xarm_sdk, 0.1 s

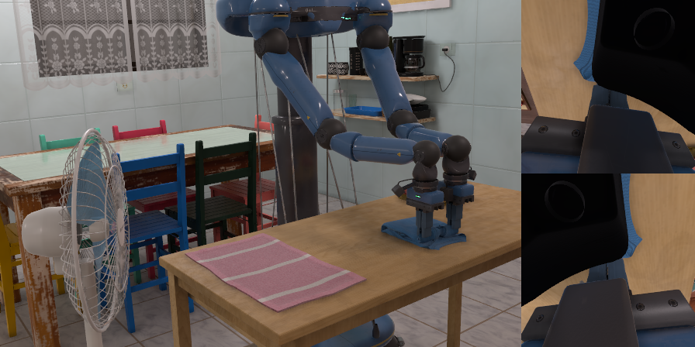R 613 -59 820, 0 0 -100, 100 1 0, 7. L 612 61 820, 0 0 -100, -100 -1 0, 6. Base. Camera 1695 -1187 1348, -85 48 -22, 50 87 -4
right.set_servo_cartesian([612.7, -58.8, 820.5, 179.9, -0.1, 90.4])
right.set_gripper_position(63)
left.set_servo_cartesian([612.3, 61.0, 820.4, -179.9, 0.2, -89.7])
left.set_gripper_position(55)
base.move(0.0, 0.0, 0.0)

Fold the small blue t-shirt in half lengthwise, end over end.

right.set_servo_cartesian([612.3, -58.2, 818.1, 180.6, 0.0, 90.4])
right.set_gripper_position(57)
left.set_servo_cartesian([611.3, 60.8, 818.0, -180.6, 0.1, -89.7])
left.set_gripper_position(53)
base.move(0.1, 0.0, 0.0)
